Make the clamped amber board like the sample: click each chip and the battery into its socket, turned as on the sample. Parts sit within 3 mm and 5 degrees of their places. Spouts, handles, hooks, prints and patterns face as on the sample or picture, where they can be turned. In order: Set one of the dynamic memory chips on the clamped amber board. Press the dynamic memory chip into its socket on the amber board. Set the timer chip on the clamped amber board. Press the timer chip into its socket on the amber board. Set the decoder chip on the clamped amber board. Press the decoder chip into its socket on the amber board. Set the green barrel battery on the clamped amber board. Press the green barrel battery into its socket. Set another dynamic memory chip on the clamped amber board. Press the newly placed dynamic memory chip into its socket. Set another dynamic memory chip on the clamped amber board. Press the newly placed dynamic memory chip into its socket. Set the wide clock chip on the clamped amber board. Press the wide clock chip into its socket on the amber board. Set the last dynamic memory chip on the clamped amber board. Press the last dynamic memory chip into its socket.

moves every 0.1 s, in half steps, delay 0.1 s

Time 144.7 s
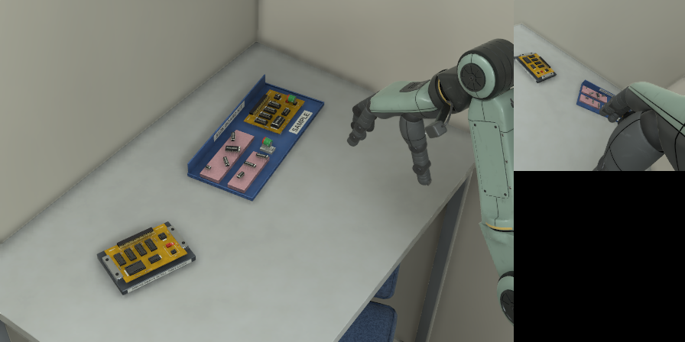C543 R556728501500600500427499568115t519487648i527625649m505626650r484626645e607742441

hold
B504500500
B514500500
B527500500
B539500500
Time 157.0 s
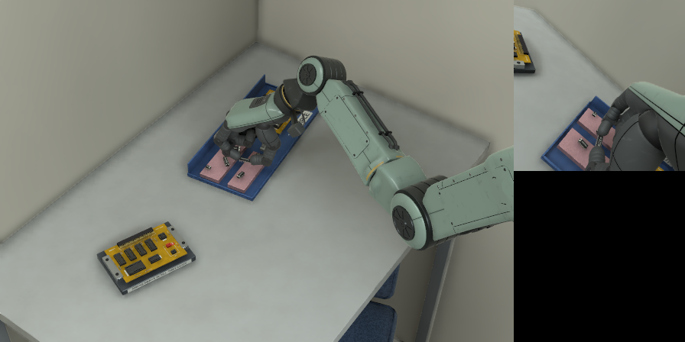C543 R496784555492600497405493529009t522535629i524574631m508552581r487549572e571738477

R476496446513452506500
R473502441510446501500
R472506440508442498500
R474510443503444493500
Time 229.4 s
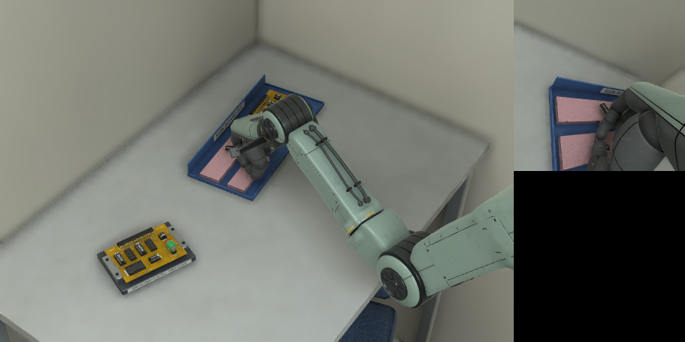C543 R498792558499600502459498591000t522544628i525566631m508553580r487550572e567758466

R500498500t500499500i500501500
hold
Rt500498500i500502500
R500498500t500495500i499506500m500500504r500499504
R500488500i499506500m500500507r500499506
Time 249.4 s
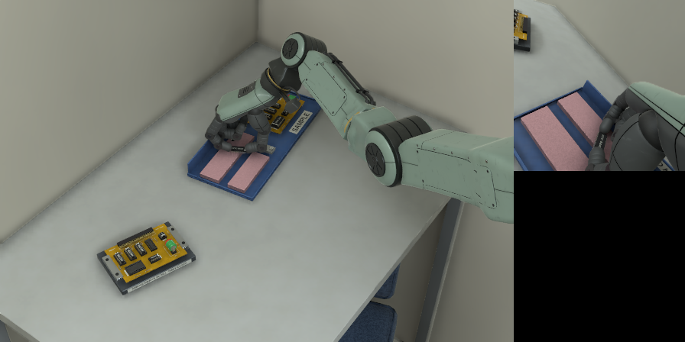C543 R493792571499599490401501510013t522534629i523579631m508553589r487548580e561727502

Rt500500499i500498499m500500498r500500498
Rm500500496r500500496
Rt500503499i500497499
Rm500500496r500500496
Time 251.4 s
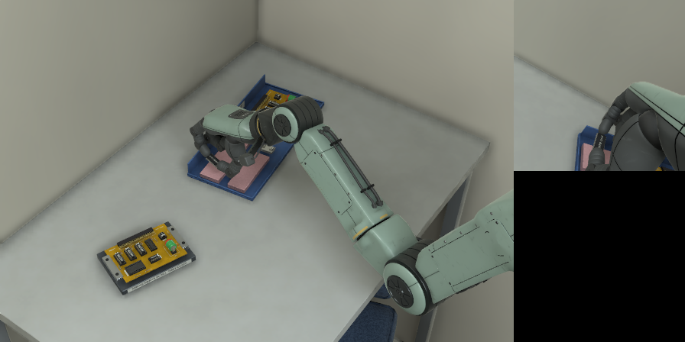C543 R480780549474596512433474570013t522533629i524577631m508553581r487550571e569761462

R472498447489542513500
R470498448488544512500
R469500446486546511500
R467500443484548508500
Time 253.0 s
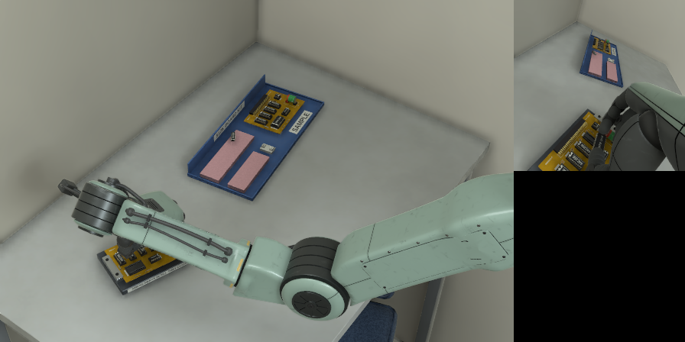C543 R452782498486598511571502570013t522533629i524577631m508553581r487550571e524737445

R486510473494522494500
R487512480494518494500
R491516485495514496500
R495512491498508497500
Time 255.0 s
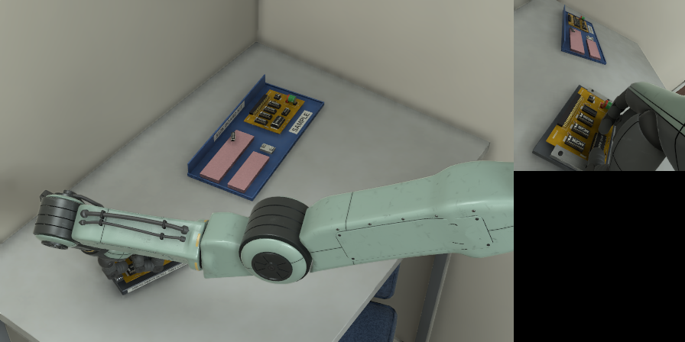C543 R449789491494599508585501552013t523533629i524577631m508553580r487550571e511720446

Rm500500501
Rt500498500i500502500
R500496500
R500492500t500497500i500504500
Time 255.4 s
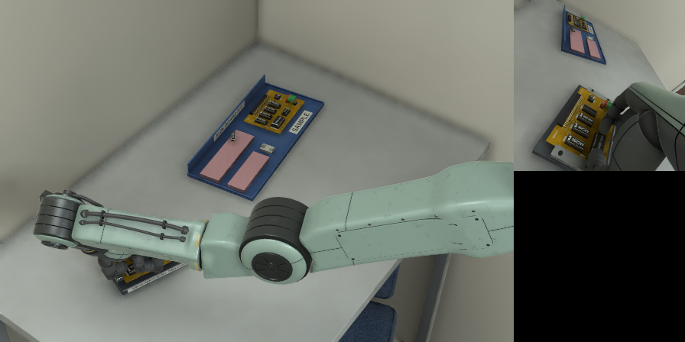C543 R449789490494599508585501552015t522532629i524578631m508553581r487550571e511720446

R500490500t500498500i499504500m500500502r500499502
R500492500t500499500m500500505r500499505
Rm500500506r500499506
Rm500500505r500500505
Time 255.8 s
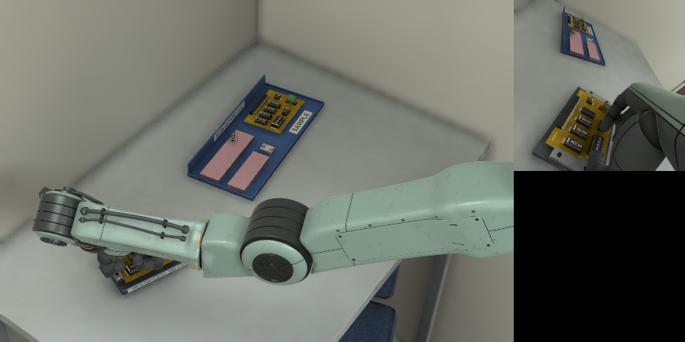C543 R449787491494599508585501552019t522530629i523582631m508552584r487548575e511720446

Rm500500504r500500504
Rt500503500i500498500
Rt500506500i501495500
R501502502
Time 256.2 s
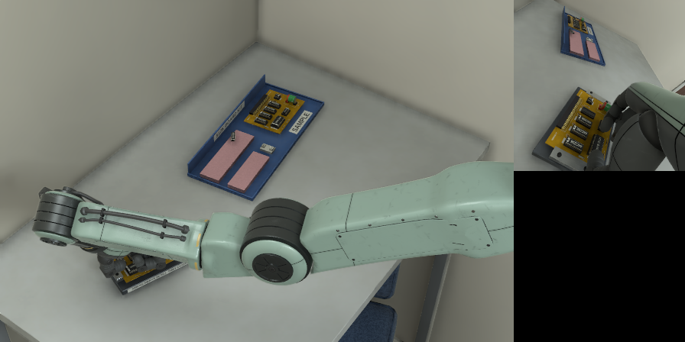C543 R449787491494599508585501552017t522531629i523582631m508552589r487548579e511720446

Ri501495500
Rt500501499i500495500
Rt500501499i500495500
R500502500t500502500i500495500
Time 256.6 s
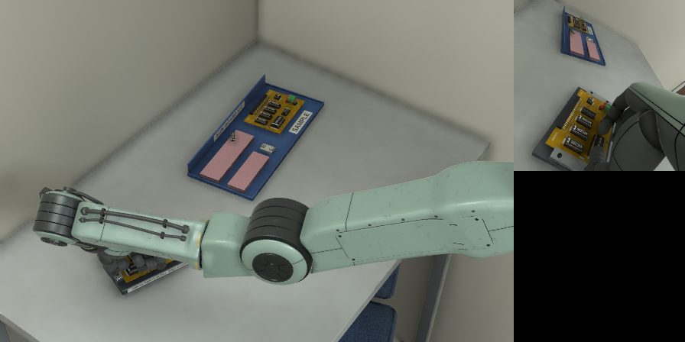C543 R449788491494599508585501552009t522536629i524575631m508552589r487548580e511720447

Rt500503500i501495500
Rt500503500i501495500
R498502501t500503500i501495500
R498504501t500503500i500495500
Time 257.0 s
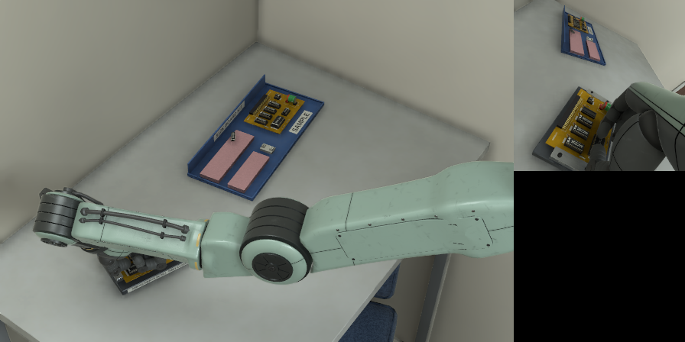C543 R449788491494599508585501552003t522539629i525569631m508552589r487548580e511720447

R500512500t500504500i500495500
R500520500t500504500i500495500
R502528499t500504500
R501536497t500504500
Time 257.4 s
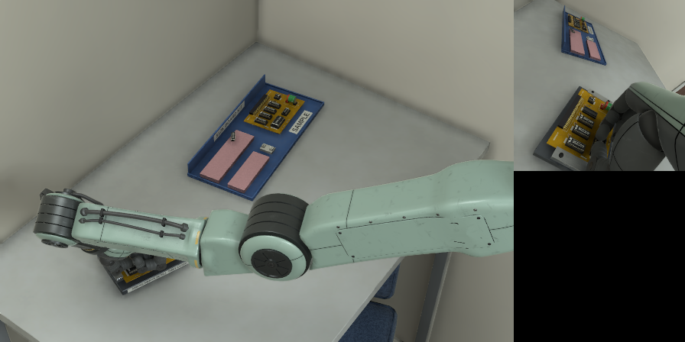C543 R449789491493599509585501552000t522543628i525564630m508552589r487548580e510718447

R499536498t500503501
R502534499
Rt500502502
hold
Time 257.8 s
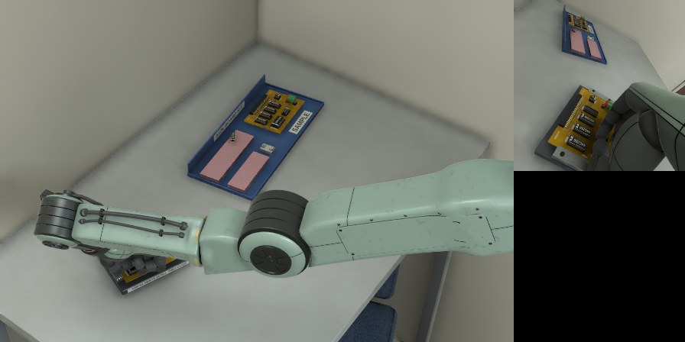C543 R448789491493599509585502552000t522546627i525562629m508552589r487548580e510717447

R502530499t500498502i499507502
R502510499t500493502i498512502
R503490501t501488503i498518502
R505474509501494502500t500482503i497522502
R511466514500488504500t500485502i498517500
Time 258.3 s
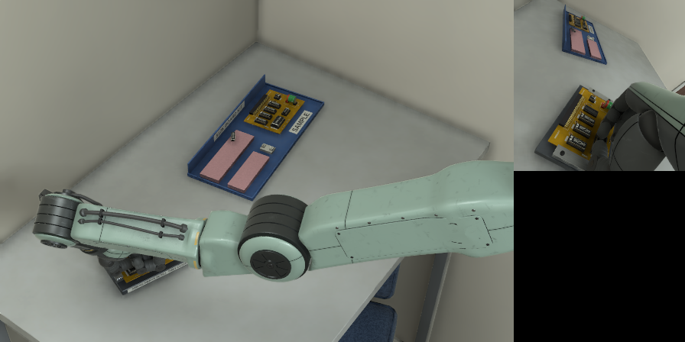C543 R448789491494599508585501552003t522541628i524573630m508552590r487548580e511719447

R518472522501482506500t500490501i499508500
R519478531504476507500t499492500i499505499
R521486539504470507500t498492504i498505505
R523486545505466509500t496491510i498505509
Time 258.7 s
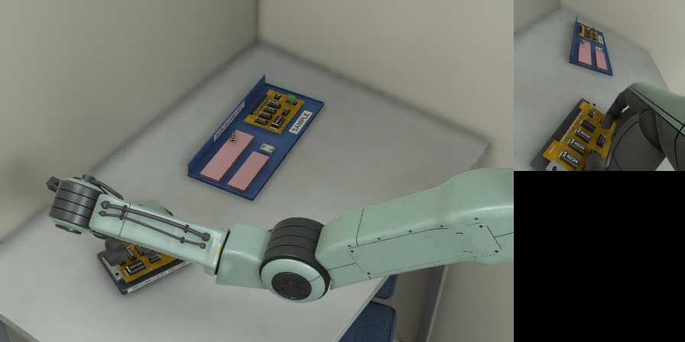C543 R451782495488599508577504563026t522525630i522588630m508552590r487548580e519732446

R528486549508460509500t497490515i498509516
R533486557512454509500t499493513i499508514
R537488564514448508500t503494509
R539490572517444508500t502497504i500503504
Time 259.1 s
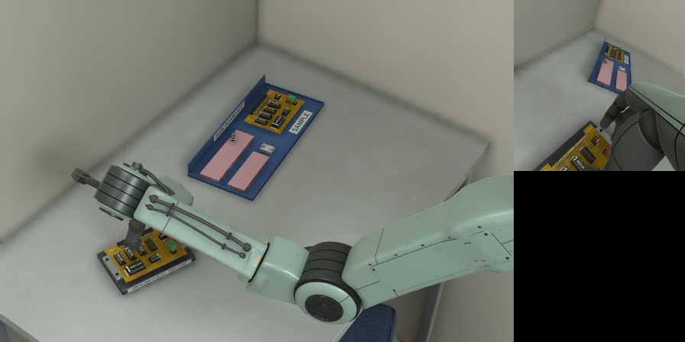C543 R456779506479598508554504584044t519513645i519600646m508552590r487548580e534746447

R541492578521440508500t502498501i500501501
R545494581526438505500t501499500
R543494577529440501500
R539494572528444499500t498500500
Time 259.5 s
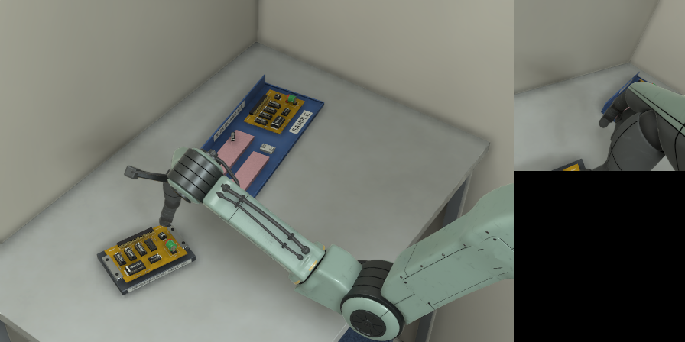C543 R465777523471595511512492599048t521510648i519602650m508552590r487548580e553758449

R535496568526448496500
R533500565524452493500
R530500561522456489500
R528500558518458487500
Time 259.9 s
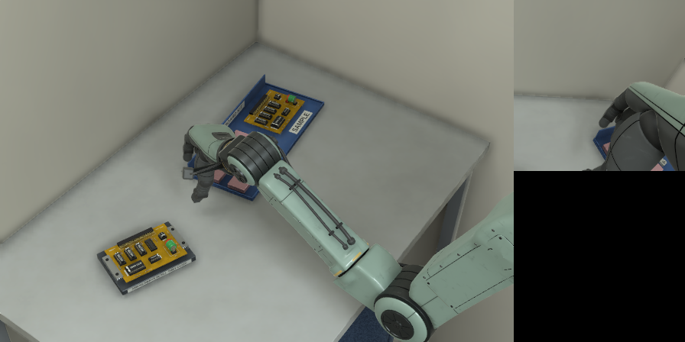C543 R473775538469594517472474592048t520510648i519602650m508552590r487548580e565762452

R528502558513458483500
R528500558511458479500
R528502558510458478500
R530504561505454474500
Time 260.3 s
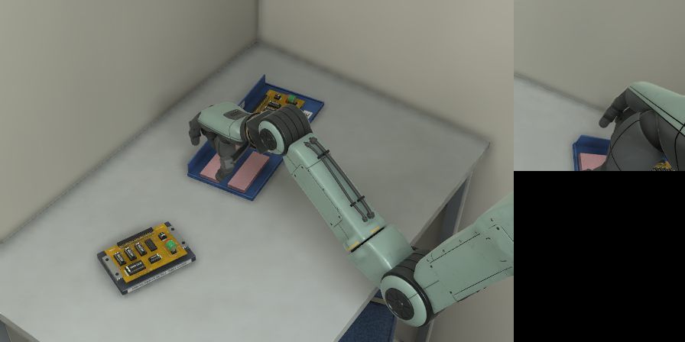C543 R479776551476595518440471575048t520510648i519602650m508552590r487548580e568760461

R531504563501452471500
R530504564497452472500
R529506559494454471500
R525506553492458475500
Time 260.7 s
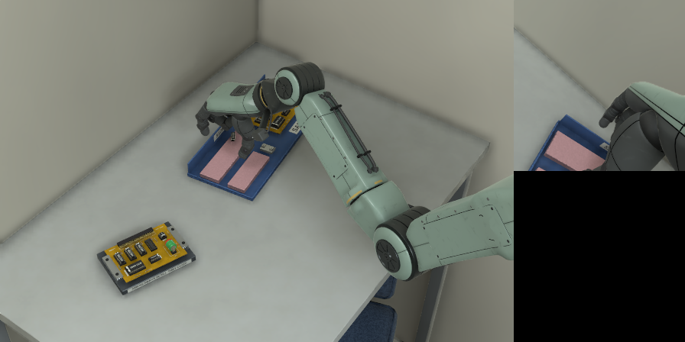C543 R487777564491599513413486548048t520510648i519602650m508552590r487548580e565751478

R523506545490462480500
R521506539491468485500
R518506533492474486500
R513508529491476489500
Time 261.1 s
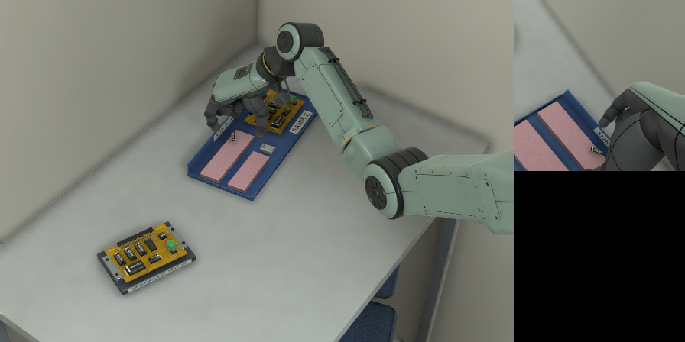C543 R492779575504600506402503521048t520510648i519602650m508552590r487548580e561735495

R511510526493480493500
R511512522494484494500
R508514514494486494500
R505512509497490495500
